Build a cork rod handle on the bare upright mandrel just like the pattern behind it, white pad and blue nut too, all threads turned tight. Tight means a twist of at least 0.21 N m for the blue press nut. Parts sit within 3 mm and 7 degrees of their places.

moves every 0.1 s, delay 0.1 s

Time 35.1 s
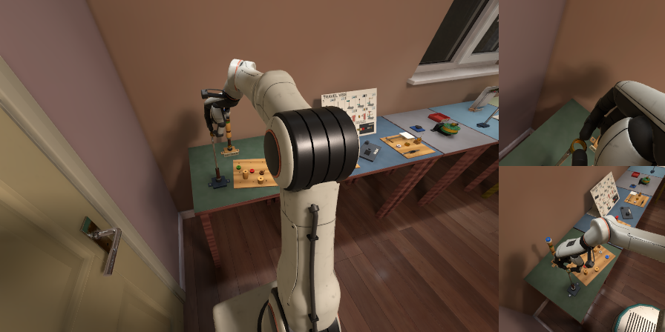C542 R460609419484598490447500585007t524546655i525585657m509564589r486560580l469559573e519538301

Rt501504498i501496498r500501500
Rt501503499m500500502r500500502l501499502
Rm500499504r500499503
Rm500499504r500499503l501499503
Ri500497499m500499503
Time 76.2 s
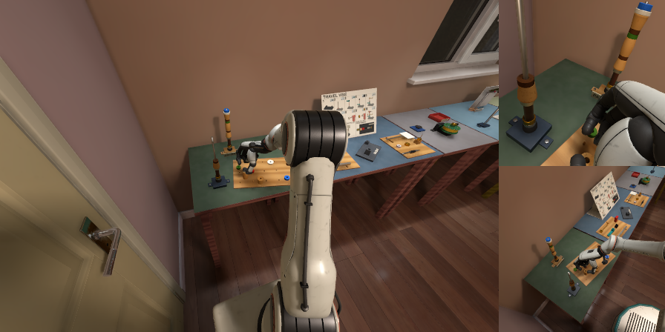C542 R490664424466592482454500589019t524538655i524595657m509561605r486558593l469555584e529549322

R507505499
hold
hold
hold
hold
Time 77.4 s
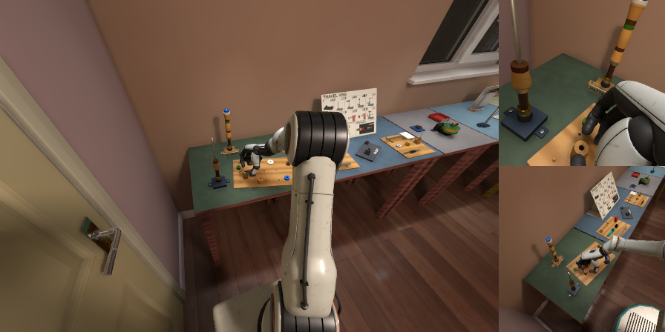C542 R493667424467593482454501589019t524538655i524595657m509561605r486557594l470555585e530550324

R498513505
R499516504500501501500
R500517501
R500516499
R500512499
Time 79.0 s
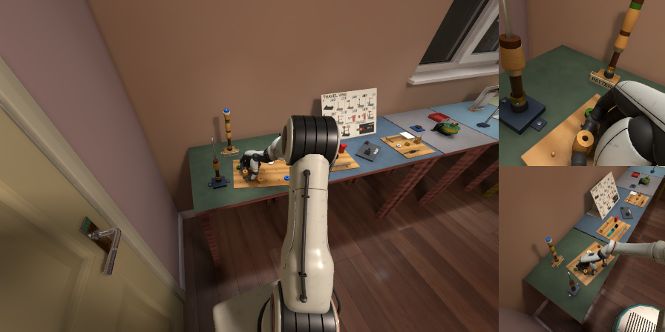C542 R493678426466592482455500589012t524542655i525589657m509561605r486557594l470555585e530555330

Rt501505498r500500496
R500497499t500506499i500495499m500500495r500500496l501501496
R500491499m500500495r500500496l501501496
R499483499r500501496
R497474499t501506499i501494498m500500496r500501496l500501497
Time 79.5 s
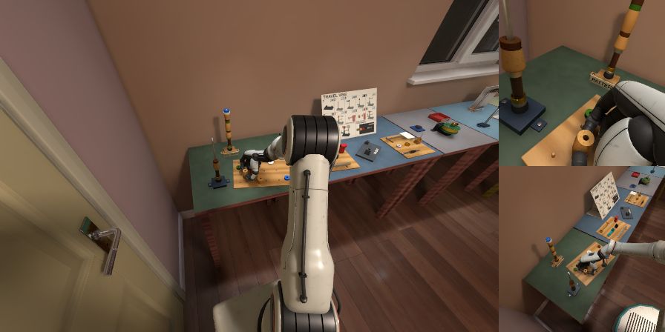C542 R492677426466592482455500589011t524543654i525588657m509561598r486557588l470556579e530555329

R493465498500499500500m500500496r500501496l500501497
R490457497
R487452496500498499500t501506498m500501497r499501496l500501497
R485452496
R484453496500498500500i501493497m500502498r499502498l500501498
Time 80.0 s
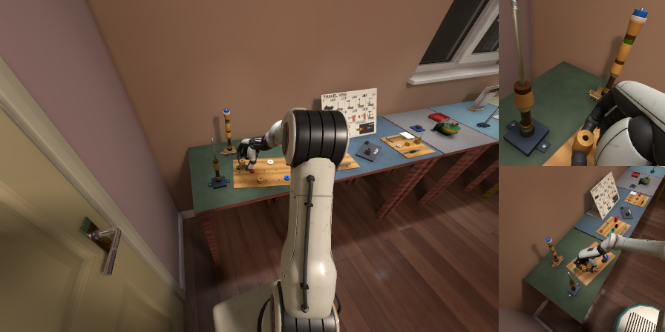C542 R488657425467593482453500589010t524543654i525588657m509561592r486558582l470558575e528547320

R485452496500497500500
R485452496499497500500m500502498r500502499l500501499
R485452495499497500500
R484452495
R484451496500498501500
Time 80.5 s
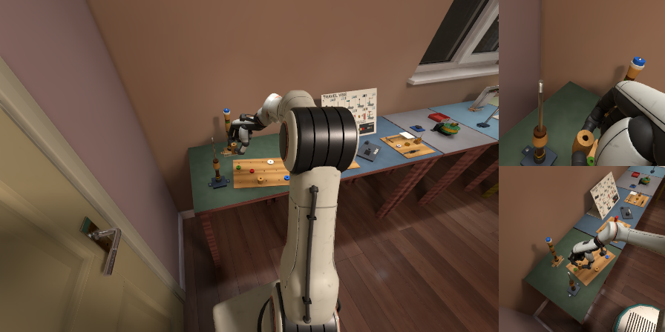C542 R480631423468593481450501586012t524543654i525588657m509564589r486561580l469559572e525542311

R482454496500498501500
R476457494499498500500
R471467492499498500500
R469478492
R473490493
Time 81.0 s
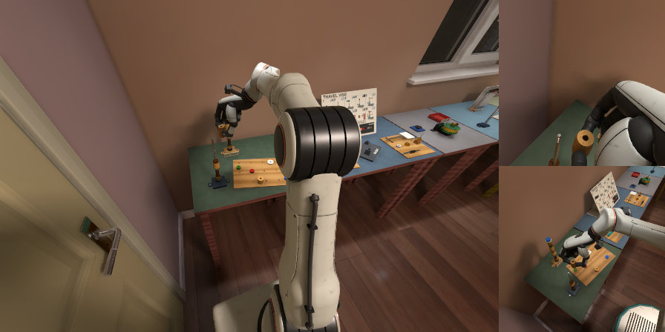C542 R468608421469593480447501585012t524543654i525588657m509564589r486561580l469559572e523540306

R480498494
R489501496
R496501498
hold
hold
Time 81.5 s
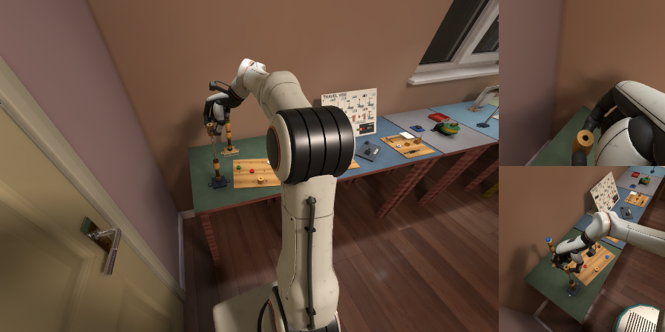C542 R458606418469593479447501585012t524543654i525588657m509564589r486561580l469559572e520539305

R501499499
hold
hold
R501499499
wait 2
R501500499
R502502499
R502504499
R501504499
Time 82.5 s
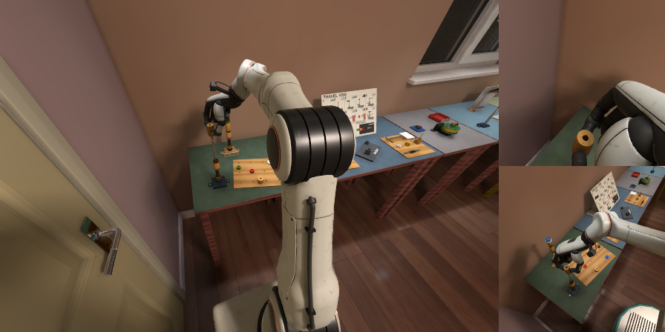C542 R459607418469593479447501585012t524543654i525588657m509564589r486561580l469559572e520539305

R501504499
R501504499
R501504499
R501504499
R501503499
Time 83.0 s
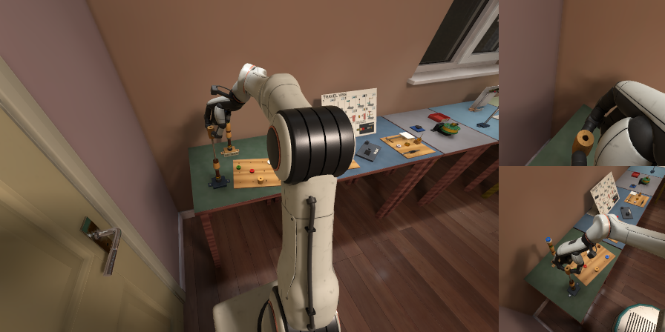C542 R459610418469593479447501585012t524543654i525588657m509564589r486561580l469559572e520539305

hold
hold
hold
R500505499
R500513499
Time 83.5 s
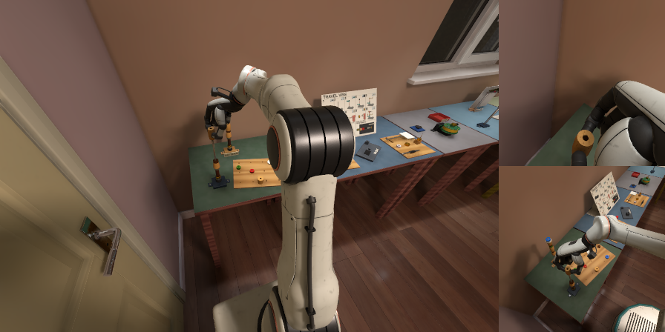C542 R459611418469593479447501585012t524543654i525588657m509564589r486561580l469559572e520539305

R500525499
R501533499
R501539499
R501540499
R500536498
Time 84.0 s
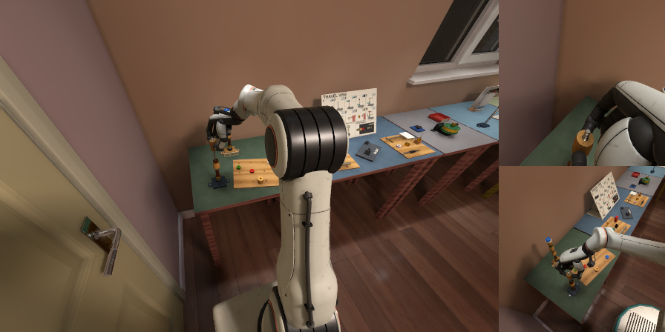C542 R459628418469593479447501585012t524543654i525588657m509564589r486561580l469559572e520541308

R500529498
R501519499
R501512499
hold
hold
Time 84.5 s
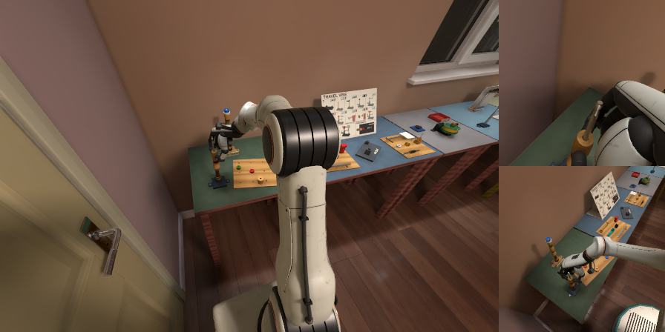C542 R459640418468593479447501585012t524543654i525588657m509564589r486561580l469559572e519543312

hold
R500501499t501503499i501497499
R500502499t501500500i500499500
R501501500t500499500i500501500
R503499500t500498500i500502500
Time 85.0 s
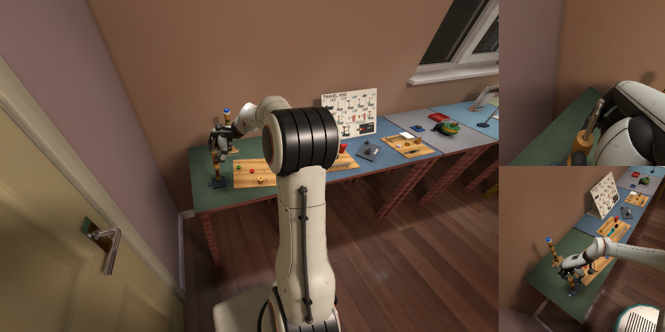C542 R459641418469593479447501585013t525542655i525589657m509564589r486561580l469559572e519543312

R507499503t500498500i500502500
R511499506t499497500i499503500
R518503512t499496500i499505500m500498506r500499502l501498504
R524508517500501500500t499498500m500497510r500497509
R527518521500502500500t500499500m500497511r500499507l501497508
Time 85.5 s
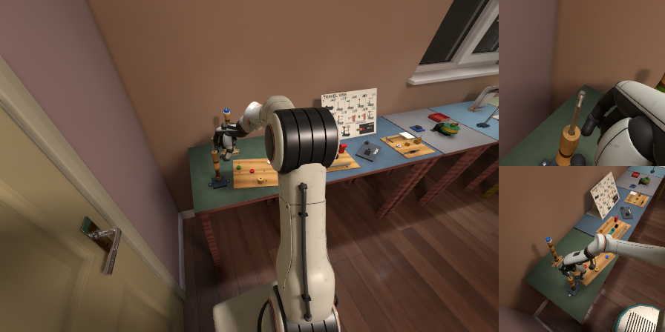C542 R465642422469593479447501585019t524538655i524594657m509563593r486560581l469558574e520544314

R525527522501503500500m499500509r500499504l500499505
R522535522501504500500m499501506r500500503l500500504
R519538521501504500500l501500502
R517539520501504500500m500500502r500500503l501500502
R516539519501504500500r500500503l501500502
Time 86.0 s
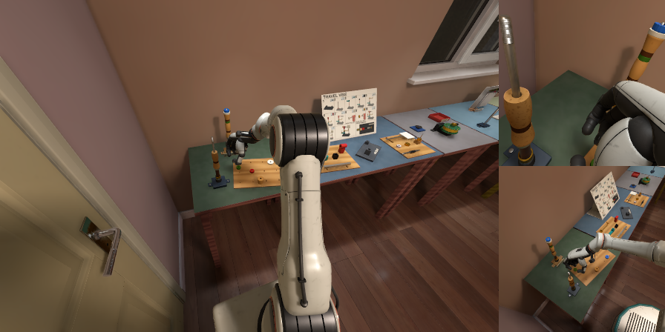C542 R477659435467593481452501588020t524537655i524596657m508562604r486558589l469556581e523553327

R514534517501503500500r500500503l500500502
R512528514501503500500
R509520510r500499502l500499501
R505512506l501499501
R503505503
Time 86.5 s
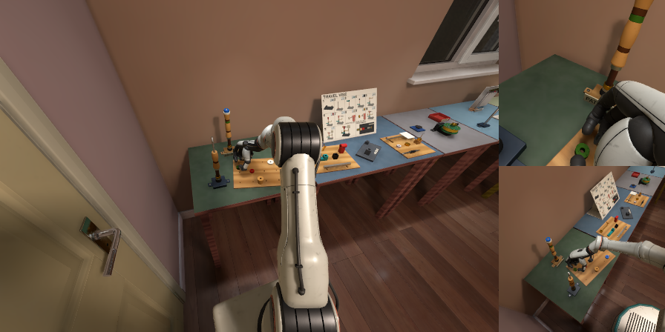C542 R483675443466592482455501589020t524537655i524596657m509561605r486558593l469556584e526563338

hold
R500499500501500500500
R500499499
hold
R500499499t500503500i500497499
R499502501t500502500
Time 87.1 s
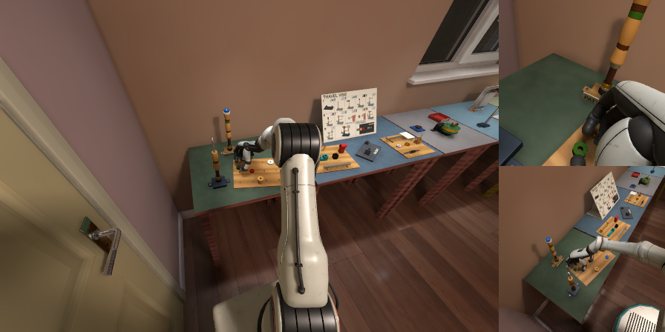C542 R483676443466593483455500590020t524537655i524596657m509561605r486557594l470555585e526564338

R498505502t500504499i501495498m500500497r500500497l500501497
R498508502t500499500i500499500m500500501r499500500l501500500
R499508502t500501499i500498499m500501500r500500499l501500500
R499508501t500500501i500500501m500501502r500500502l500500502
R500506499t500501500i500499500r500500501
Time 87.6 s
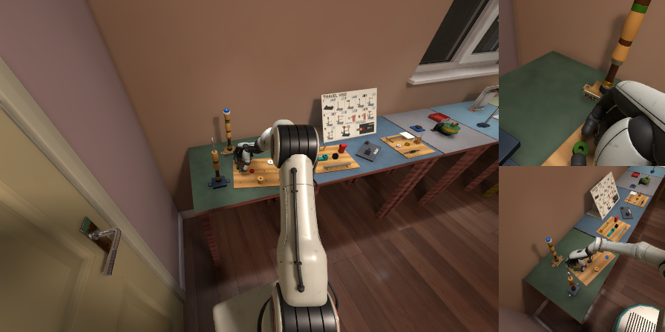C542 R483680445466593483455500589016t524540654i524592656m509561604r486557593l470555584e526567340

R500502499t500503499i500496499m500500498r500500498l500500498
Rt500501500i499500500m500500501r500500501l501500500
Ri500501500r500500501
R500499499t500499501
Rt500502500i500497500
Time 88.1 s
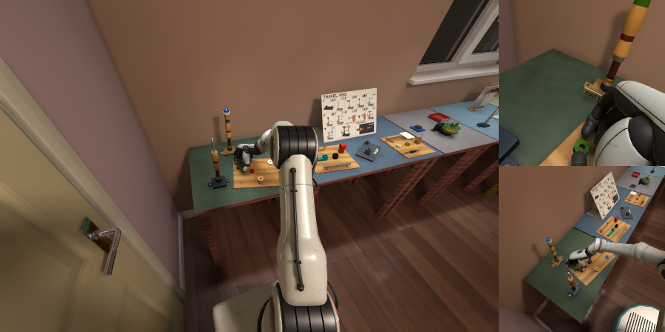C542 R483681445466593483455500590014t524542654i524592656m509562605r486557594l470556584e525568341

Rt500505500i500495500
hold
Ri500495500
Rt500502500i500495500
Rt500497500i500499500
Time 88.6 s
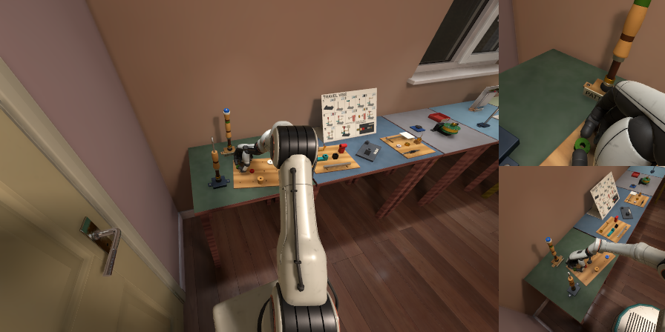C542 R482681445466593483455500590008t524546655i525588657m509562605r486557594l470556585e525568341

Rt500499499i500499499m500500499r500500499l500500499
Rt501502498i501498498m500500496r500500496l500500497
R500498499t501505498i501495498m500499495l501500496
R500494499t500502500i500497500m500500495r500500496l501501496
R500488499m500500495r500500496l501501496
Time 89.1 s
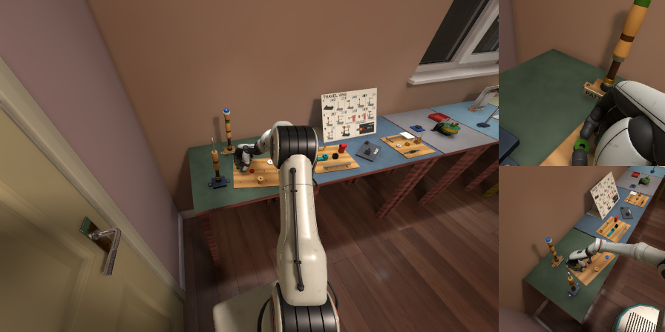C542 R483681445466593483455500590007t525545654i526586656m509562602r486557591l470556582e525567341

R499478497i500498499m500500496r500500496
R497469495t500504499i500497499m500501497r500501497l500501497
R494460493500499500500m500501498r500502498
R491455490500498500500i501496499m500501498r499502498
R489452488t501505498i501495498m500501497r499501497l500501498
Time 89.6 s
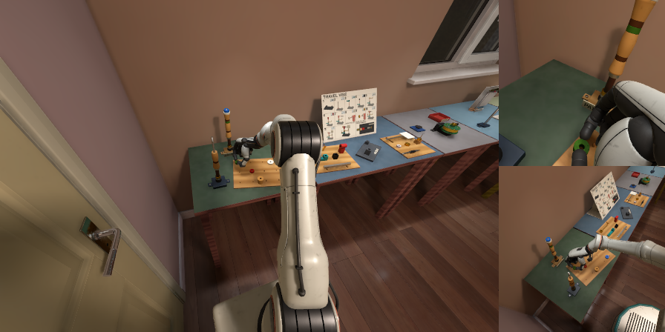C542 R481668443466593484455500589007t524545655i525586657m509562596r486558586l470558577e525561335

R489452488499498500500m500501496r499501496l500501497
R489452488499497500500t501506498i501494497m500501496
R489451487499496500500t500507498r500501497l500501498
R489451487m500500498r500502498
R489451487500497500500t500507497
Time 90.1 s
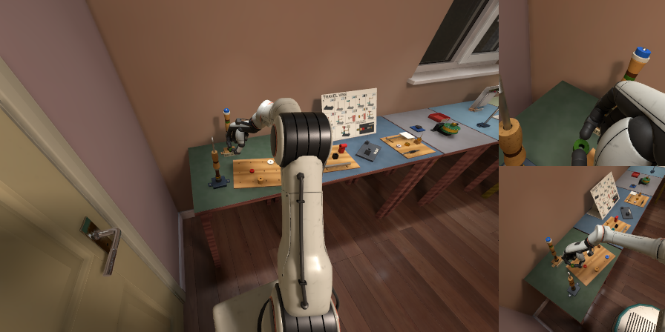C542 R475642437467593482452500588008t525545655i525585657m509564591r485559581l469559573e524550324

R489452487500497500500
R488453487499497500500
R485455483499497500500
R481460479
R479472477499498500500
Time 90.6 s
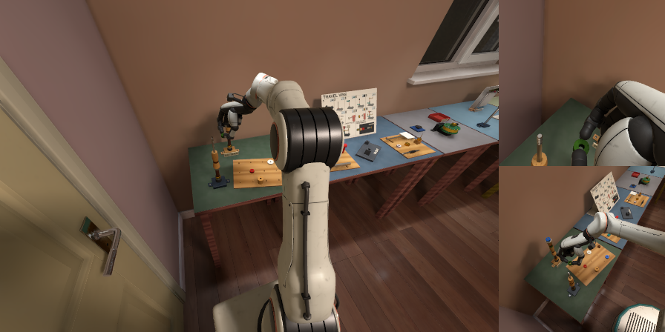C542 R469617429468593481448500585008t524546655i525585657m509564589r486561580l469560573e522544314

R479485476
R483496481
R489500486
R495501493
R499499497500500501500t501505498i501495498
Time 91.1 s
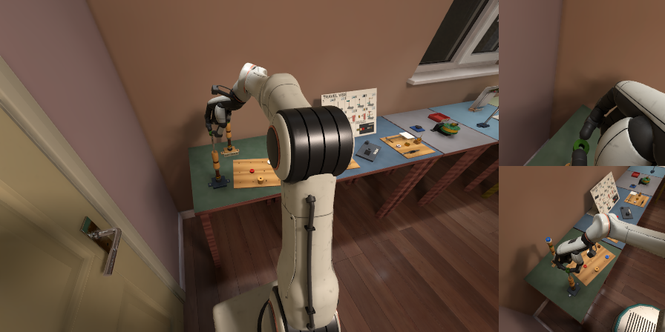C542 R459609419469593480446501584008t524546655i525585657m509564589r486561580l469560573e520540305

Rt500503498i500497498m500500501r500500501l501499501
Rm500499503r500499502l501499502
Rm500499504r500499503
R501501500l501499502
R501504500
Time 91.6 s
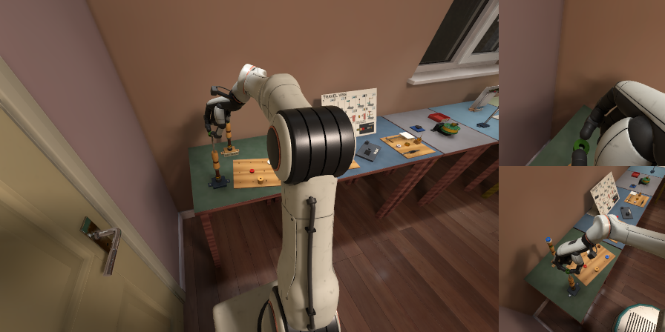C542 R458609418468593480446500584007t524545655i525585657m509563592r486560582l469559574e520539305

R501505499
R501505499
R501504499
R501505499m500500501r500499501l501500501
R501503499
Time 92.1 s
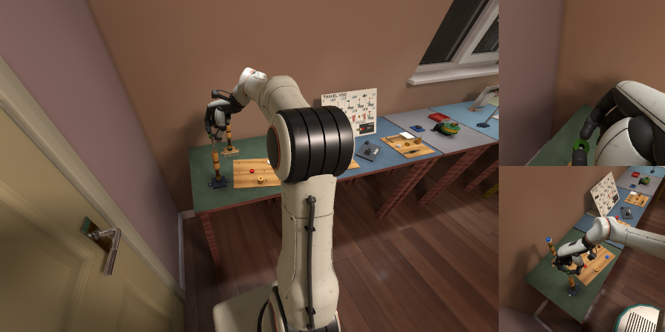C542 R459612418468593480446500584007t524545655i525585656m509563593r486560583l469558576e520540305

hold
hold
R500505499
R500512499
R500522499
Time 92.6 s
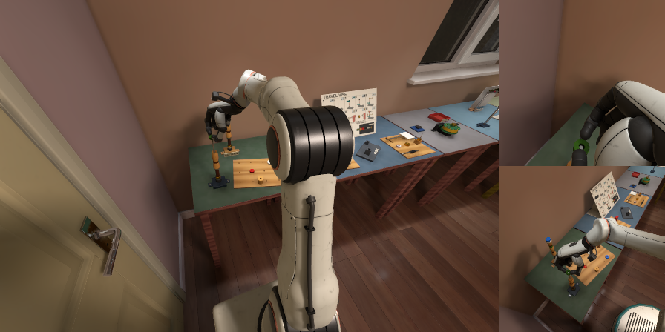C542 R459614418468593480446500584007t524545655i525586656m509563594r486559584l470558576e520540306

R501528499
R501529499
R501524499t500504499
R501516499t500505499r500501499l500500499
R501509499t500504499i500497499
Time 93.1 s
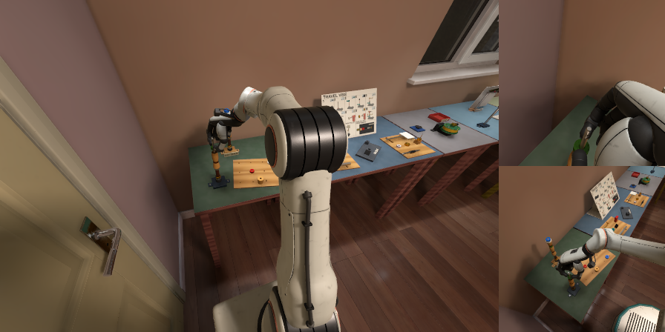C542 R459628418468593479446500584008t524545655i525585656m509563594r486559584l470558576e520541308

R500504499
Rl501500501
Rr500500501
hold
Rt500503499i500498499
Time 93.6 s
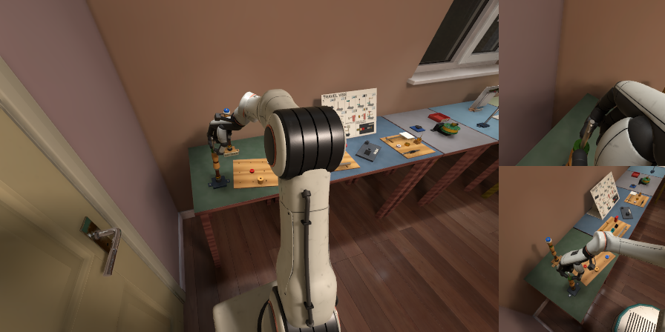C542 R459631418468593480446500584007t524546655i525586657m509563594r486560584l470558577e520541309

R501500500t500501500i500499500r500500499
Rt500499500i500501500l500500499
R501500500t500498500i500502500
R502499500t500498500i500503500
R507499502t500495500i499506500m500500503r500499502l500499502
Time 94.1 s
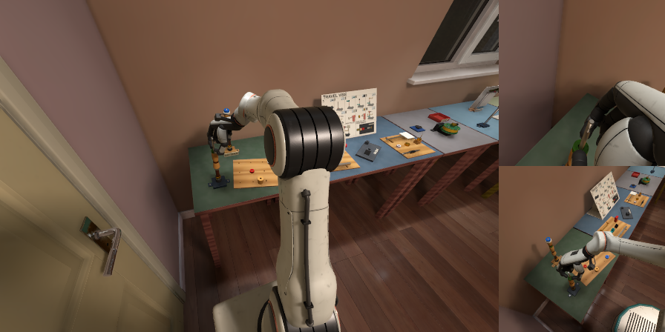C542 R459631419468593480447500584009t524544655i525587657m509563594r486560584l469558576e520542309

R513498506t500497500m500499507r499500504l500500504
R522500511m500499508r499501505l500500504
R530503514500501500500m500500506r499501505l500500504
R537508515500503500500r500500503
R542513515500506500500m500500503r500499502l501500502
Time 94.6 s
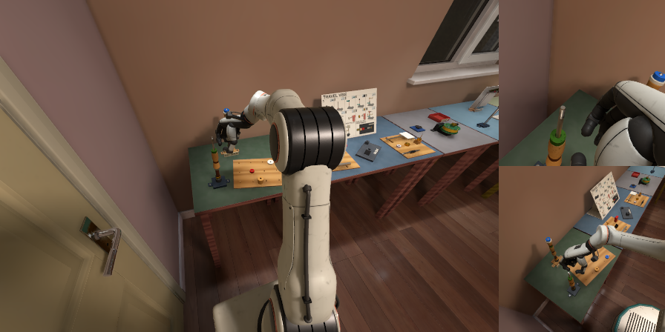C542 R470632424468593480447500585015t524541655i524593657m509562603r485560590l469557581e522543313

R544518514500507500500r500499502l501500502
R544521512500508500500l501499502
R543523511500509500500r500499502
R542522511501510499500
R542522512501510499500r500499501l501499501
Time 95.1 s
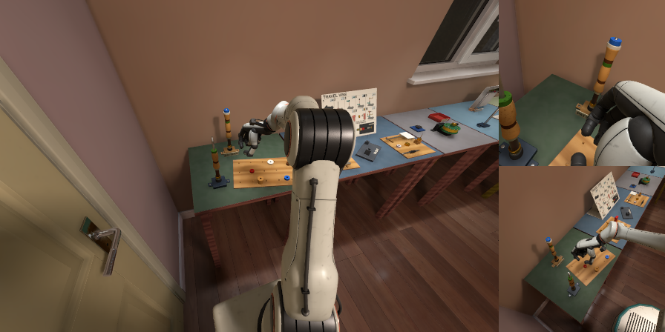C542 R493643432465592485461500592015t524541655i524593657m509561605r486558593l469556584e529546318

R543523512500511499500r500499501
R542522511500511499500
R542522511501511499500
R543523512501510499500
R542523512500510499500
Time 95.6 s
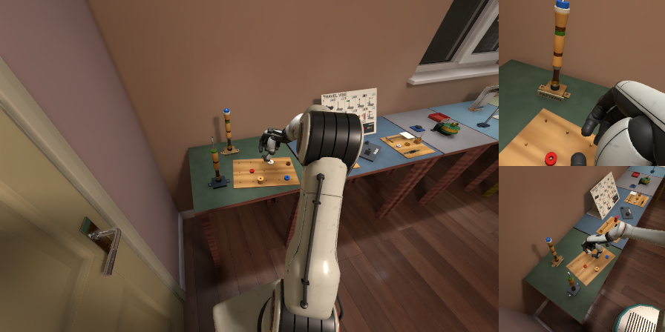C542 R516656440463592492480500598015t524541655i524593657m509561605r486557594l470555585e535550323

R542522512500510500500
R542521511501509499500
R542522511501508499500
R541521512501508499500
R536519510501506499500
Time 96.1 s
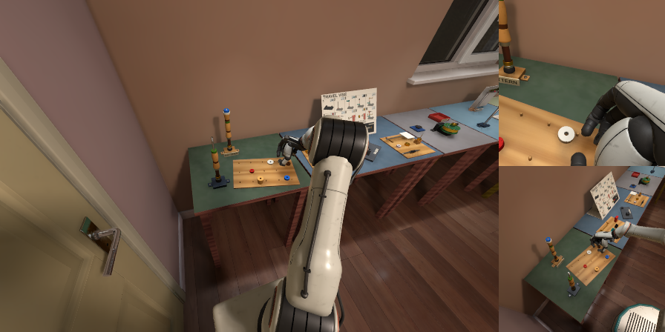C542 R540669447462592498496501600015t524541655i524593657m509561605r486557594l470555585e544557330

R530516508501503499500
R521511506
R514507504
R506502502
hold
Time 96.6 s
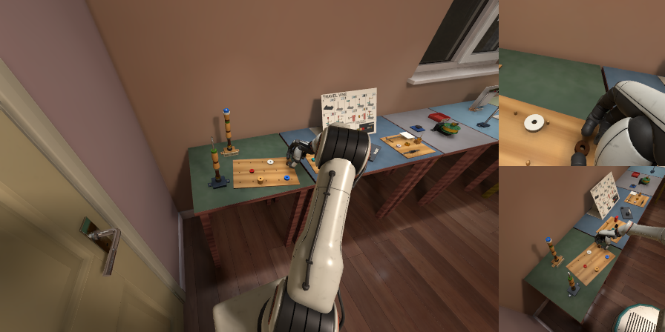C542 R553677452462593500500500600015t524541655i524593657m509561605r486557594l470555585e551565335

hold
R500498499500501500500
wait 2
R499499499
hold
R498499499
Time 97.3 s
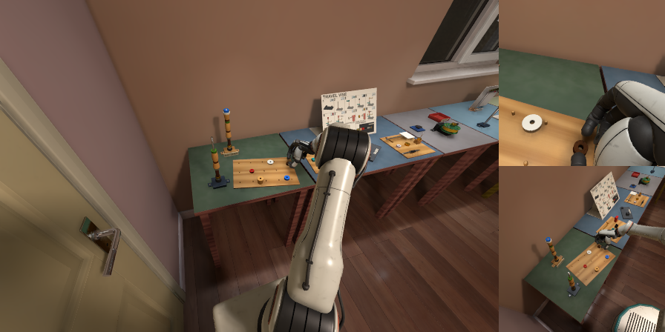C542 R553676452462593500501500600015t524541655i524593657m509561605r486557594l470555585e551565335

R498499499
hold
hold
R500501501
R500504503
R500507504
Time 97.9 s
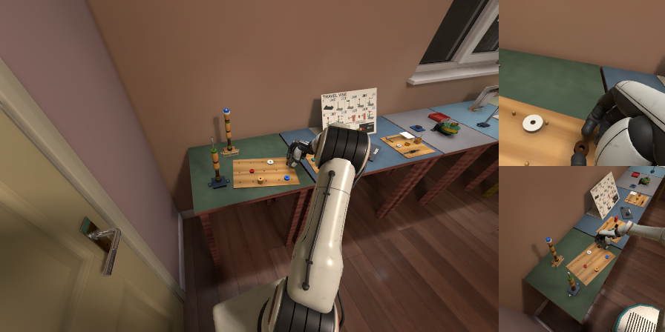C542 R553677452462593500501500600015t524541655i524593657m509561605r486557594l470555585e551566336

R500508504
R500507502
R500505500
R500502499501500499500
R500500499
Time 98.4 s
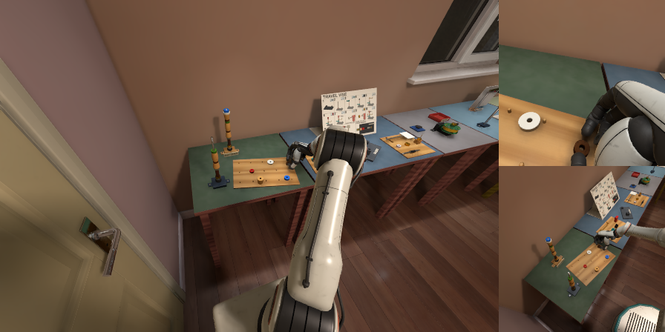C542 R553681454462593500501501600015t524541655i524593657m509561605r486557594l470555585e551569338

hold
hold
Rt501503500i501497500
Rt501505500i501495500
Ri500495500
Ri500495500
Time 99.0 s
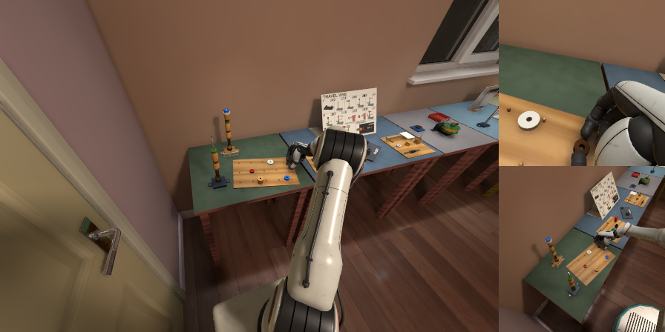C542 R553681454463593500501500600010t525544655i525589657m509561605r486557594l470555585e551569338

Rt500502500i501495500
Rt500502500i501494500
Rt500499499i500498499
Rt500502498i500497498m500500497r500500497l500501497
R499499499m500499495r500500496l501500496
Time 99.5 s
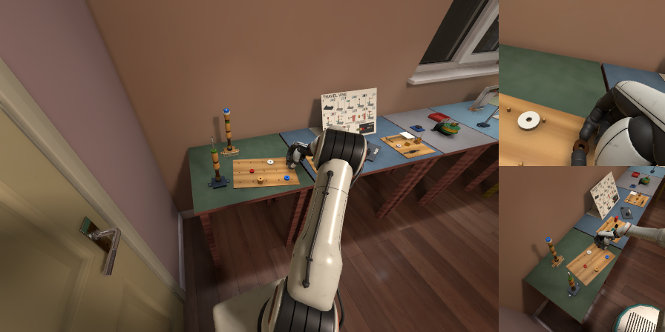C542 R553681454463593500501500600007t525545655i525585657m509561605r486557594l470555585e551569338

R499494499t500506498i501496498r500500496l501501496
R497487498t500505498m500500495r500500496l501501496
R492477496500499500500t500504499i500497499m500500495r500500496l501501496
R485470494r500501496l500501497
R475466491500497500500m500501497l500501498
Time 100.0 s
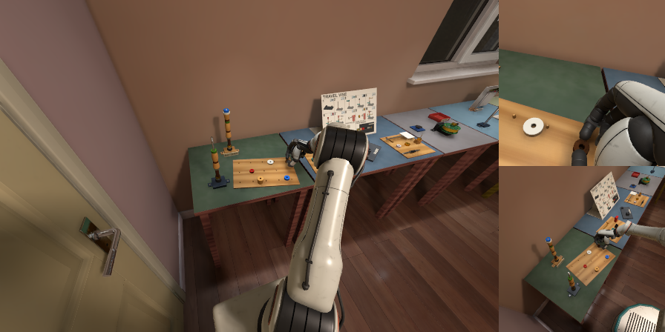C542 R550675453463593500500500600007t525545655i525585657m509561597r486557587l470557578e550566336

R466465487500495500500t501505498i501496498r500502498l500501498
R462466485499493500500i501495498m500501497r500501497l500501498
R459465485499492501500t501506498m500501497r500501497l500501497
R460467485499491501500i501494497m500501496r500501497l500501497
R460466485499490500500t500507497m500501497r499501497
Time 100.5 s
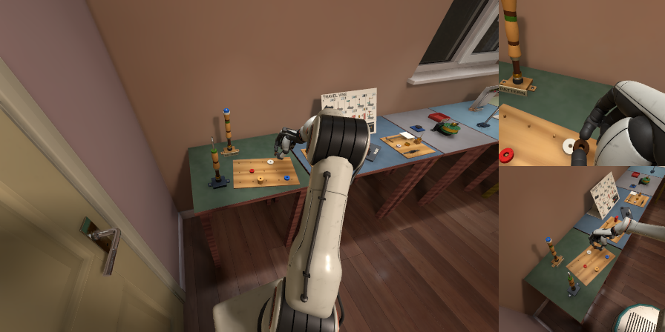C542 R531656446463593497490500599007t525545655i525585657m509563592r486559582l469558574e542554327

R460466485500490500500m500501497r499502498
R459466485500490501500
R460467485499490501500t501507497r500501499
R460466486499490501500
R460466486499489501500
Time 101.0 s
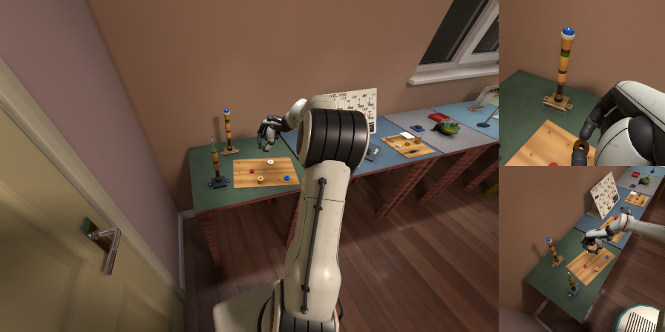C542 R510639438465593490472500596008t525545655i525585657m509564589r486561580l469559573e534546318

R460466485499489501500
R459466485499490501500
R460466485499491501500
R459466485500491501500
R460468485500492500500
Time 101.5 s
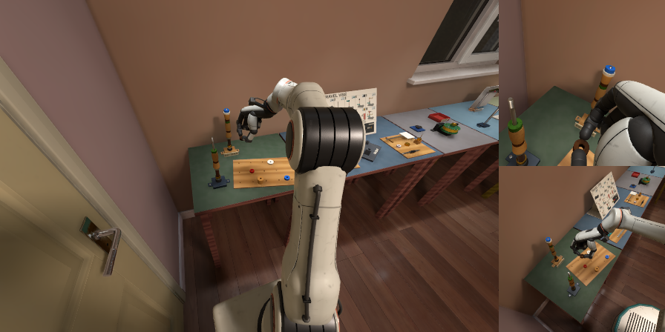C542 R488620429467593483455500589008t525545655i525585657m509564589r486561580l469559573e528542312

R458471485499493500500
R456476484499494501500
R458485484
R463493485500499501500
R472499488500499501500
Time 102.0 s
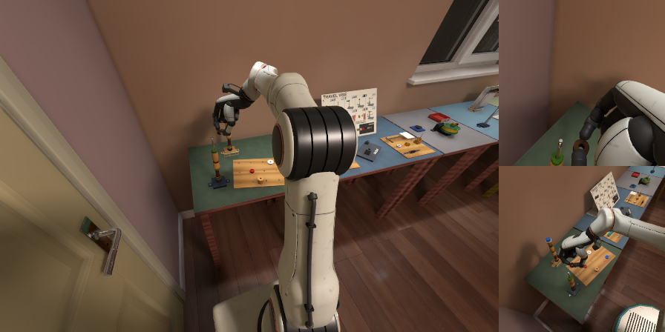C542 R465609421469593479447501585008t525545655i525585657m509564589r486561580l469559573e522540307

R482501492
R493501496
Rt501505498i501495498l500501499
Rt500503499i500497499m500500502r500500501l501500501
Rm500499503r500499502l501499502
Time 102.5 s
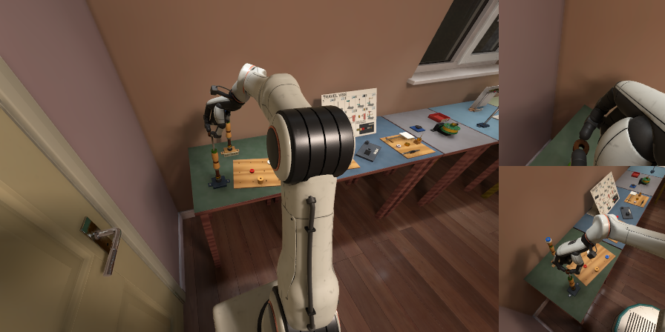C542 R458609418468593479446500584008t525545655i525585657m509564589r486561580l468560572e520539305

Rm500499504r500499503l501498503
Rm500499503
hold
R502499499
Rm500500501r500500501l501500501
hold
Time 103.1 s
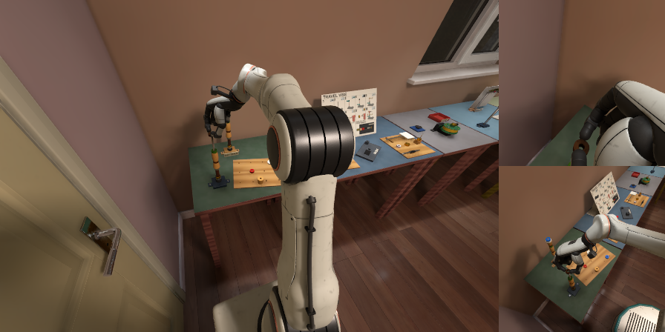C542 R459609418468593479446500584007t525545655i525585657m509562594r486560583l469558575e521539305

hold
R500500500
R500503500
R500505500
R501505499
R501504499
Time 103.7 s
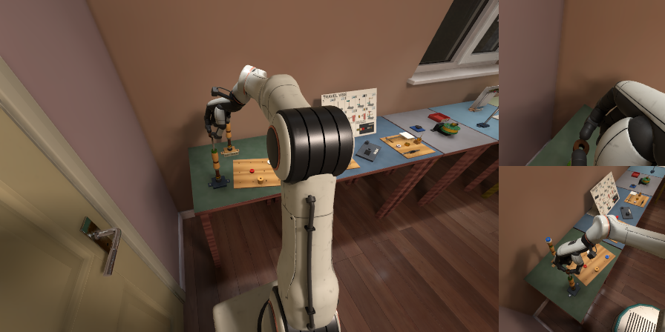C542 R459611419468592479446501584007t525545655i525585657m509562594r486560584l470558576e520540306

R501504499
R501504499
hold
hold
R500504499
